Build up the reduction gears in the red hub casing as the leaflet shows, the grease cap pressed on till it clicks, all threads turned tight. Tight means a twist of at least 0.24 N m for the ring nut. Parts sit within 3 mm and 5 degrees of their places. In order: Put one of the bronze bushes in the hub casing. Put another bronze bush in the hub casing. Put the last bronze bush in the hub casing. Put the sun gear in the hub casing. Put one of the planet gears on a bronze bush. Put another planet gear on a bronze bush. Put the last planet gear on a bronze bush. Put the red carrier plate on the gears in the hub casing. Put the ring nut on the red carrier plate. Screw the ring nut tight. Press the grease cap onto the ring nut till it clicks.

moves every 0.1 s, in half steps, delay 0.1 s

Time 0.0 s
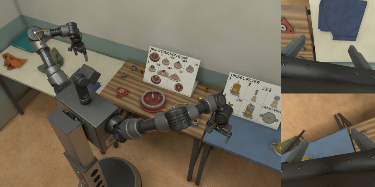C549 R588819440500600500424500565110e529739416 L371822625500600500424500565110e321741589

hold
B500500495
B500500482
R500500497 B500500465
L504498498 B500500451
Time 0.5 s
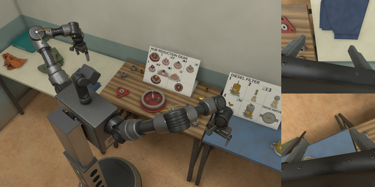C549 R587819434500600500426500568110e528739414 L376822627500600500426500568110e323741591

R501502493 B500500440
L504498498 B500500434
B500500434
B500500438
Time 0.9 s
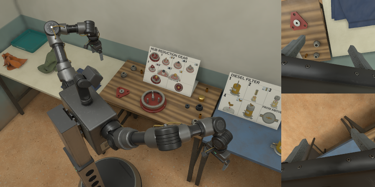C549 R575820395500600500442500581110e512739387 L410821628500600500442500581110e352741605

B500500448
B500500462
R501498503 L497500501 B500500478
B503500493
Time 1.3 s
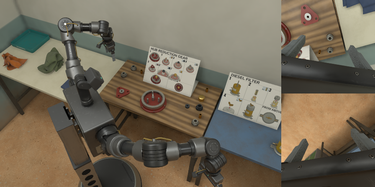C549 R565820375500600500452500588110e502739375 L428821626500600500452500588110e367741609

R501498507 L495502502 B512500500
B526500501
L507504505 B540500500
B551500500
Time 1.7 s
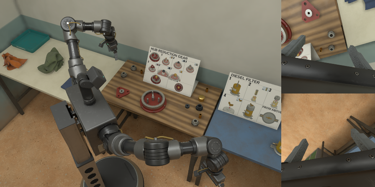C549 R572819379500600500452500588110e510739379 L436821630501600500452500588110e377741615

B556500500
B558500500
R496498498 B556500500
B551500500
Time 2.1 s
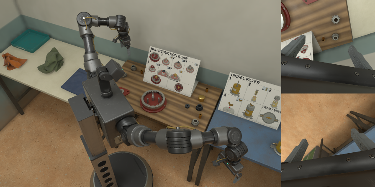C549 R593820390500600500452500588110e526739388 L457822641500600500452500588110e394741623

B540500499
B526500499
B512500500
B502500507
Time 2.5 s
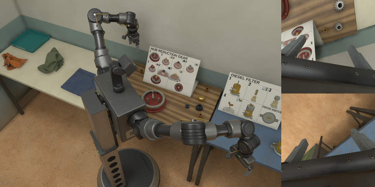C549 R608820398499600500453500588110e542739396 L471822649499600500453500588110e410741632

B499500519
L494498499 B499500534
R504500506 L500504504 B500500548
R506500510 B500500558
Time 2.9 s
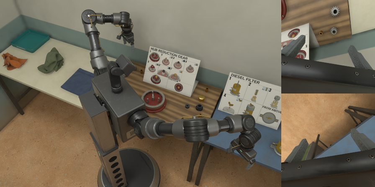C549 R614820412500600500445500583110e551739406 L455821650500600500444500583110e397741629

L498502503 B500500565
R497498501 B500500571
B500500573
B500500571
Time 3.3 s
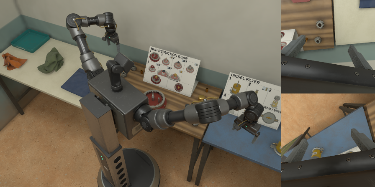C549 R627819451500600500429500570110e567739431 L422822649500600500428500570110e370741616

B500500567
B500500559
B500500547
R499498496 B500500535
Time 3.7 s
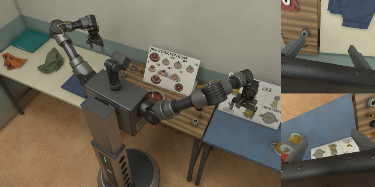C549 R632820482500600500418500557110e575739450 L397822644500600500418500557110e353741604

L502498499 B500500521
R502502496
R502502496 L506500501
hold
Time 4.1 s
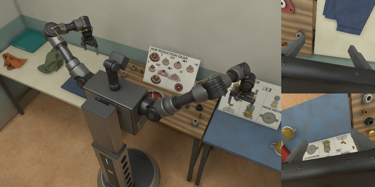C549 R632819492500600500415500553110e577739459 L389822642500600500415500553110e345741598

hold
hold
hold
hold
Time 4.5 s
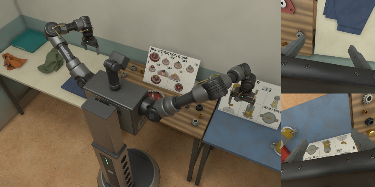C549 R632819492500600500415500553110e577739459 L389822642500600500415500553110e346741598

hold
hold
L497500500
L493502500500500497500
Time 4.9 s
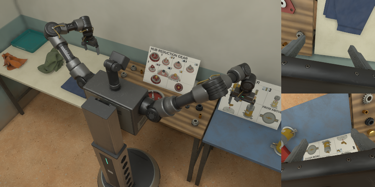C549 R633819491500600500415500553110e577739459 L389822642500600500415500553110e346741598

L484508502502502496500
L474514502502504493500
L466520500503506490500
L460528500505508486500
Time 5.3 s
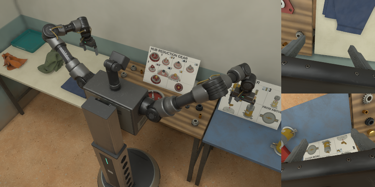C549 R633819491500600500415500553110e577739459 L385824642504600501416503555110e339746597

L462540498505512484500e433560480
L468550497504516482500e434570481
L478562494506522481500e435586486
L494572495507526480500
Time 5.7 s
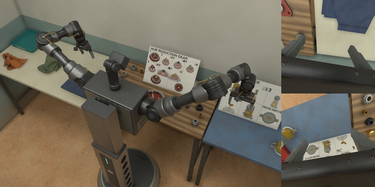C549 R632819491500600500415500553110e577739459 L378834641517598504424511564110e325760593

L512578493508530477500
L537582493509536476500e463626510
L563584491512542476500e483634525
L586578492513548478500e501634539
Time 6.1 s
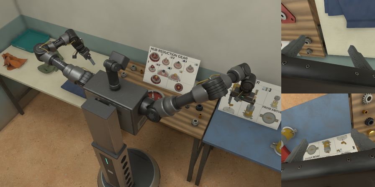C549 R632819491500600500415500553110e577739459 L385850640534594504444517581110e318784594

L606568489516552478500e520626545
L622556487520556480500e539616556
L635544485523558481500e555598561
L643526484527560483500e567578565
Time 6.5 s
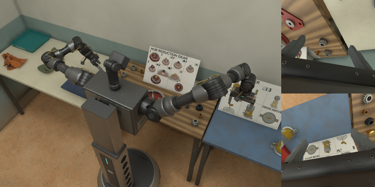C549 R632819492500600500415500553110e577739459 L408862638548588500480511597110e324808605

L641514478528560484500e579566566
L634502476531556487500e585548564
L623494474532552489500e582536557
L610488474530548490500e581520552
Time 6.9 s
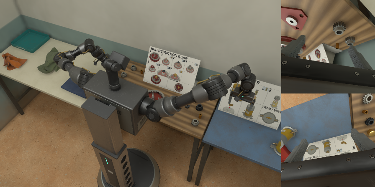C549 R632819492500600500415500553110e577739459 L432863634554584497515494599110e336817615

L593486474527544493500e572510544
L578486477524538495500e564504537
L560486481519530496500e553498528
L542490486513520498500e537496520
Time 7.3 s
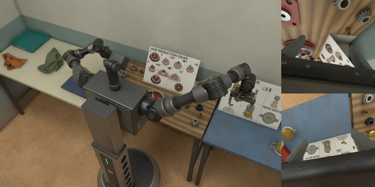C549 R633819491500600500415500553110e577739459 L449861629556582496542476587110e351819624

L523494491509512498500
L509496496
hold
hold
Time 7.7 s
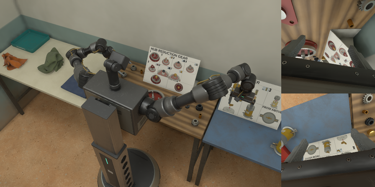C549 R632819491500600500415500553110e577739459 L454859628557582496548471582110e357819627

hold
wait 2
R498504494500498500500
R497508485501496502500
R493518473504494502500 L500500500
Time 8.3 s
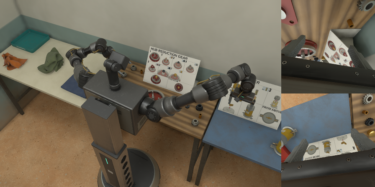C549 R632820490499600500414499552110e577739458 L454860628557582496548471583110e357819627

R490526466507490502500
R485538459508484504500e505532436
R478548457509480506500e508542430
R470562460509476506500e509554424
